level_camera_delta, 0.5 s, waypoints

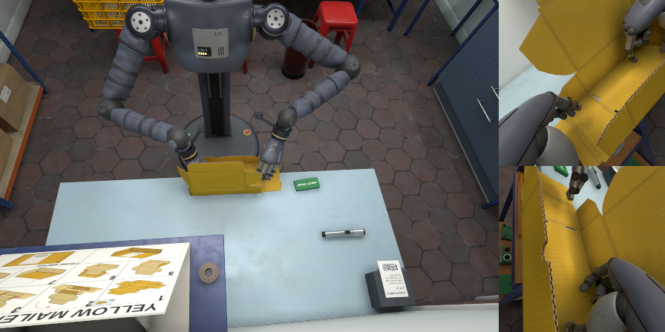R -114 1053 473, -7 99 -11, 82 -1 -57, 30, tips 14 15 124, 15 78 126, 6 43 74, -10 41 66, -22 39 60. L 111 1028 535, -19 98 -4, 28 9 96, 96, tips 15 12 123, 21 -106 124, 4 -103 125, -12 -106 122, -28 -104 102. Base. Camera 1071, 5 89 46, 100 -6 0

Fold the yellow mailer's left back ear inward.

R499513501501500499499t504503500i500503500m500500500r500500500l501501499 L500501498500500500474t500501500i495500499m502559453r503566448l507565460 B500500500
